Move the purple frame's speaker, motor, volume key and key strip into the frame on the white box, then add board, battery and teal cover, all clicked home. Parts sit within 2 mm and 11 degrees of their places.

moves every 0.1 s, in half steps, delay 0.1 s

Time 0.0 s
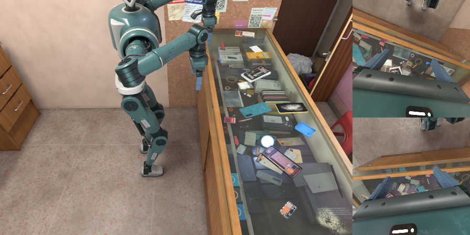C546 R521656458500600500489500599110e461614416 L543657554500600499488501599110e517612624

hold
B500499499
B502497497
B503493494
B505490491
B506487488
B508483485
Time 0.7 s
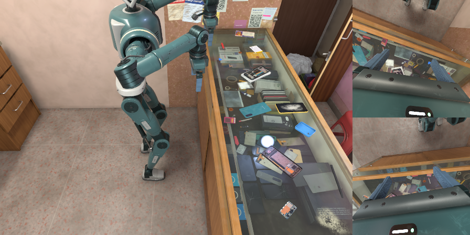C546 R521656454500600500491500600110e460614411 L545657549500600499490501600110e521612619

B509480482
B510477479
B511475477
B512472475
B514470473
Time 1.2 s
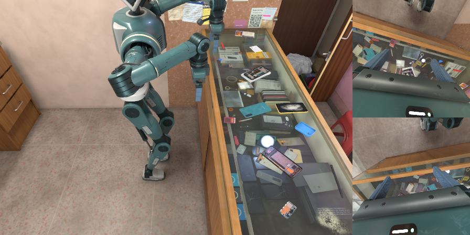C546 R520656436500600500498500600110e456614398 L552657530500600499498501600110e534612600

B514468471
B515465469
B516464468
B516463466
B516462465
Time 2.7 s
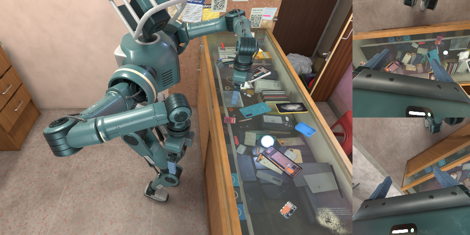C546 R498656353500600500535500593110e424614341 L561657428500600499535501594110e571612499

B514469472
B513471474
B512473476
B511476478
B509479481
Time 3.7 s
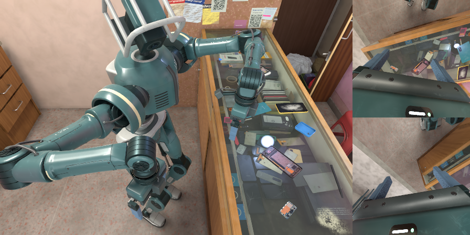C546 R479657322500600500550500587110e406614323 L554657386500600499549501587110e574612458

hold
hold
hold
hold
hold
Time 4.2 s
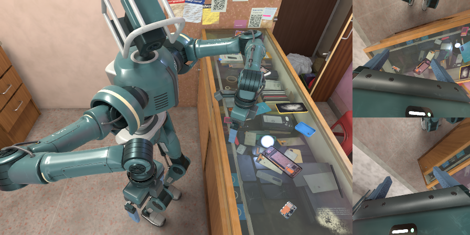C546 R479656322499600500550500587110e405614323 L554657386500600499549501587110e574612458

hold
L508508503500494500460
L520518507498488501460
L533532510498480501460
L545542514496472502460
L560556518496464502460
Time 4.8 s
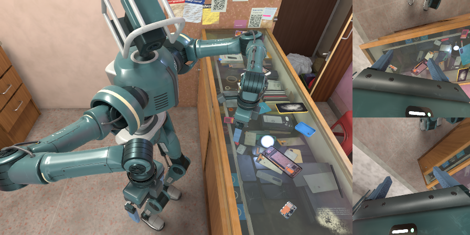C546 R479656322500600500550500587110e405614323 L559662387499600498539502592081e577616462

L572566522496458502460
L580574525494452500462
L583576526494448500500
L583578528496448500500e512534543
L583578528495448498500e508532536
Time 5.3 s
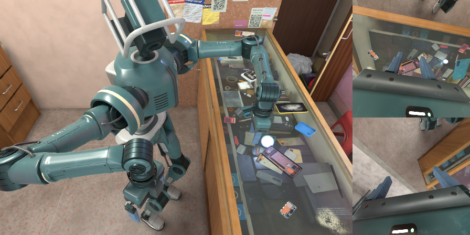C546 R479656322500600500550500587110e405614323 L579680393500600493497507600036e581627473

L583578526494450496500e507538532
L582576524494450496500e505540526
L575568523495456498500e503532516
L563560521495462498500e501524513
L550550516497468497500e499522509
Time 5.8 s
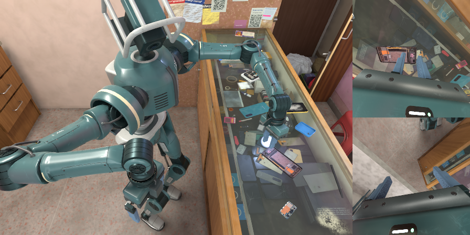C546 R479656322500600500550500587110e405614323 L600700400505599489455512588030e582635479

L538542512498476496500
L525534507499486498500
L512524503499492498500
L505512502
hold
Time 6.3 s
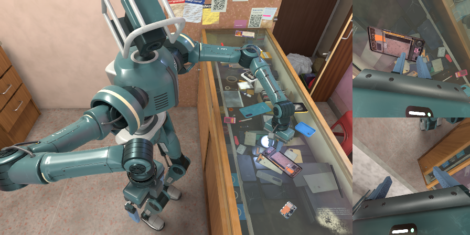C546 R479656322499600500550500587110e405614323 L608710402509599489441514579030e582640479

hold
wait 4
L496506502
L492514506
L488524512499500503500
L488526514
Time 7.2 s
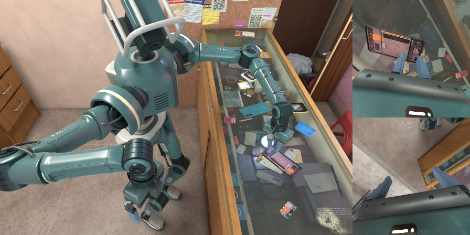C546 R479656322499600500550500587110e405614323 L607712403509599489441514579030e582641480

L491524510
L495518504
L498516501
L500512500
hold
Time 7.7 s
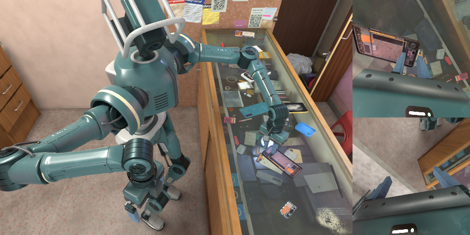C546 R479656322500600500550500587110e405614323 L605717405508599488441514579030e582643482

hold
L498506501
hold
L498506501500498500485
L498508501
L498512501
hold
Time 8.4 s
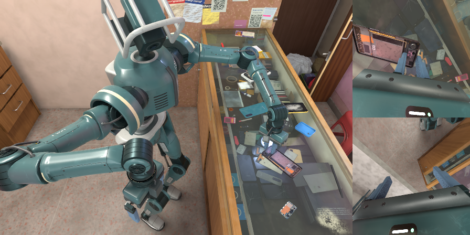C546 R478656322500600500550500587110e405614323 L605717405508599488440515579025e582643482

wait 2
L501512502503500501500
L501512502503500503500
L498512501506500504500
L498512501509500505500
L499510503509500507500
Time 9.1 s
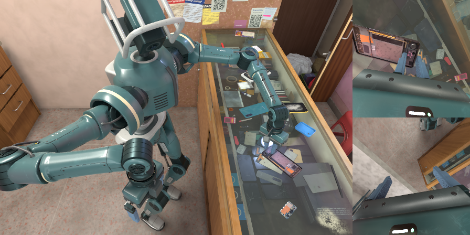C546 R478656322500600500550500587110e405614323 L605717405507599490440512579025e582644480

L499510503509500507500
L501510502509500507500
L501510502509500507500
L498510501509500505500
L498510501509500505500
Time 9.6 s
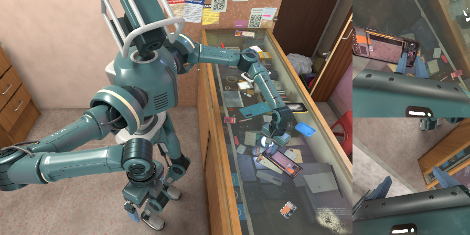C546 R479656322500600500550500587110e405614323 L605717405502600496439505579022e581644476

L499510503509500505496
L499510503512500502500
L499510503516502497500
L501510502517500495500e495492467
L501510502517500493506
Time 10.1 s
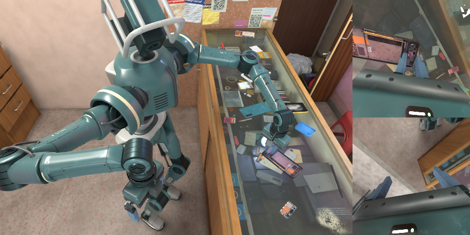C546 R478656322500600500550500587110e405614323 L605717405504600505439498580023e581643471

L501510502517500493500
L501510502517500493510
L501508502514500496505
hold
L499508503502500504500
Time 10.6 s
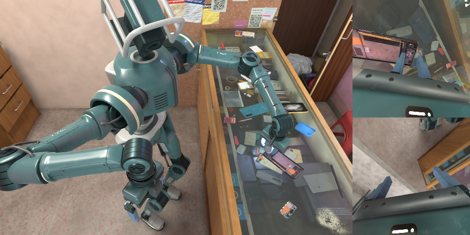C546 R478656322500600500550500587110e405614323 L606716405508599514439494579028e580641466

L499506503500500506500
L499502503501500513500
L499498503503500518500
L498498501502498521500
L497496499500498520500
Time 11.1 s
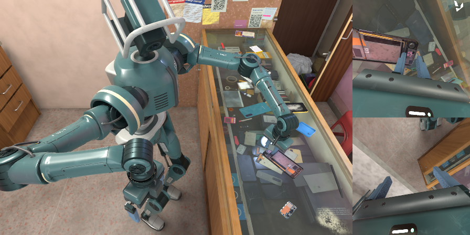C546 R479656322500600500550500587110e405614323 L605716405496599514440486579028e580643465

L500498500492500508500
L502498499482500494500
L502498499
L502498499495500498500
hold
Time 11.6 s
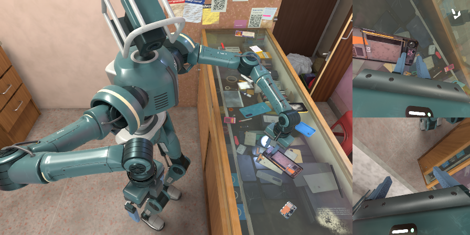C546 R479656322500600500550500587110e405614323 L606715405495600506440493580028e581643469

L500500500500500500497
hold
hold
hold
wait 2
L502502499499498498500
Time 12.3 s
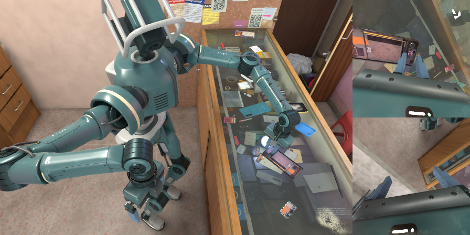C546 R479656322499600500550500587110e405614323 L606715405495600506440493580025e581643470

L503504497
L501506497500498500500
L502508499
L500510500
L500512500
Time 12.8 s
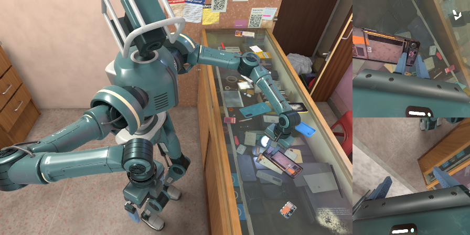C546 R479656322500600500550500587110e405614323 L606716404496600505439493579025e580644469

L500514500
L498516501500500500493
L498518501
hold
hold
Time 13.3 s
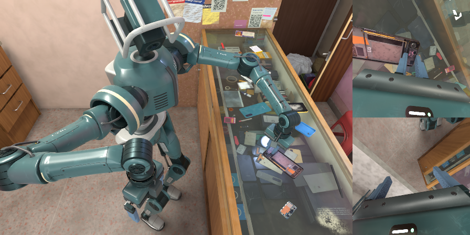C546 R478656322500600500550500587110e405614323 L606716404496600505439493579021e580644469

hold
L499518503500500500496
L499514503
L499508503
L499500503
L499494503
L500490500
L500488500
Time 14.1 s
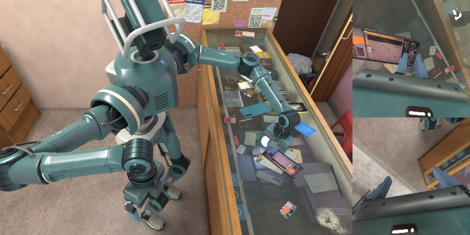C546 R479656322499600500550500587110e405614323 L606716405496600505439493579020e581643470

L500492500
L502496499
hold
hold
hold
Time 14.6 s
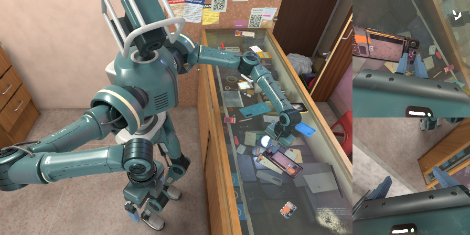C546 R479656322499600500550500587110e405614323 L606714404496600505439493579020e581643470

L498486501e503486497
L500474504
L502468525500494500500
L501470549500486500500
L503480579500476500500
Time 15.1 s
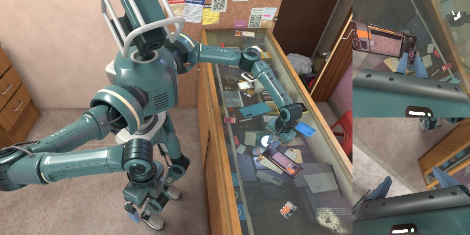C546 R479656322499600500550500587110e405614323 L606708410496600505435494576020e582639476

L502494603501470502500
L503500616501466502500e496490610
L503500620501464502500e488486609
L504500622501462502500
L504498622500462500500
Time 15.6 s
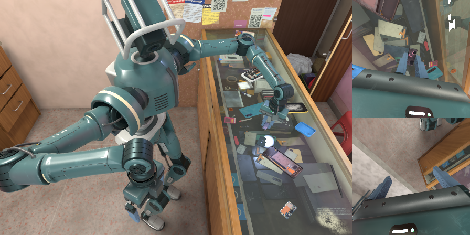C546 R479656322500600500550500587110e405615323 L607707440494600503415493551020e579636505

L504500622502464499500
L504500622503464501500
L504500622501464502500
L504500622500464500500
L504500622500464500500e445494575
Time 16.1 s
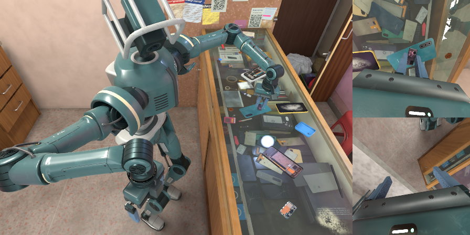C546 R479656322500600500550500587110e405615323 L608707473493600501402493520020e566636531

L504500622503464501500
L506500621502464499500
L504500622500462500500
L504500622500462500500
L506500621502464499500
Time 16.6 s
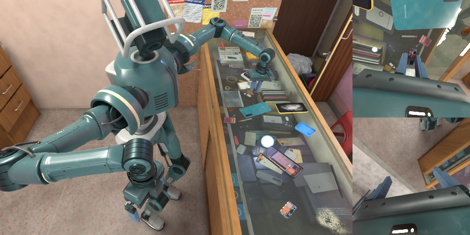C546 R479656322500600500550500587110e405615323 L609707507493600498401493485020e550636547

L506500621502466499500
L505500620500466500500
L504500607500468500500
L503500594503470501500
L505500578503476501500
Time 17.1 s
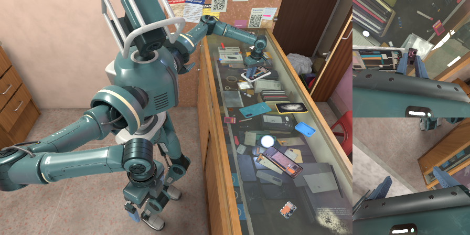C546 R479656322500600500550500587110e405615323 L610707537494600497411493455020e541636552

L503500564500482500500
L502500545500486500500
L500500530502490499500
L502500514
hold
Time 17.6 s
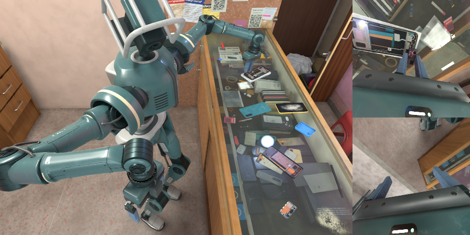C546 R479656322500600500550500587110e405615323 L611707548494600496417493445020e540636553

L500500500
hold
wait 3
L503506497
L508514492
L511522491
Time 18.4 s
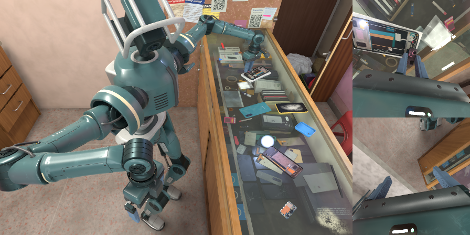C546 R479656322500600500550500587110e405615323 L611708547494600496417493445020e541636552

L512524488
L510522492
L505518496
L502512499
L500506500
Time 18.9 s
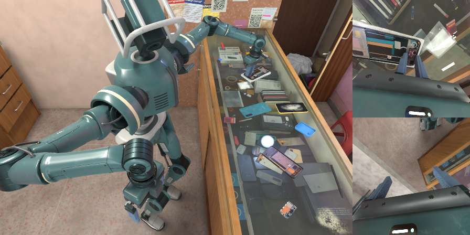C546 R479656322500600500550500587110e405615323 L613713546494600496417493445020e545636550

L500504500
hold
hold
L500500500
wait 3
L500502500500500500510
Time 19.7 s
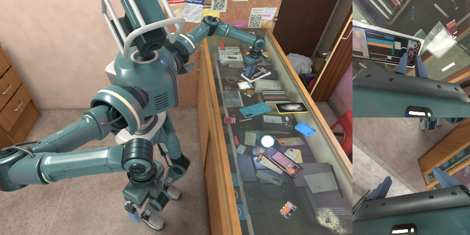C546 R479656322500600500550500587110e405615323 L613713546494600496417493445020e545636550

L500502500500500500504
hold
hold
L501498502
L501494502
